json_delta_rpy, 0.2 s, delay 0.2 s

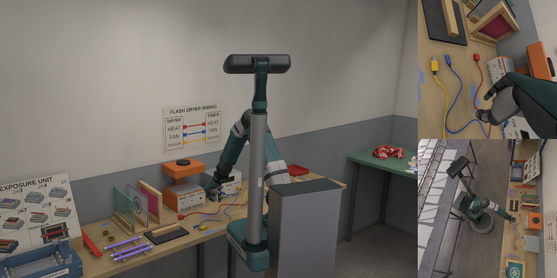R 588 66 115, 12 -38 -92, 76 63 -16, 14, tips 15 26 124, 16 67 125, 6 43 74. Base. Camera -1131 736 936, 91 -33 -26, -34 -94 1

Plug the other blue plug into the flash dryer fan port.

{"arm": {"position": {"x": -23.3, "y": 28.0, "z": -1.2}, "rotation": {"roll": 8.9, "pitch": 1.5, "yaw": -9.6}, "grip": 0.16}}
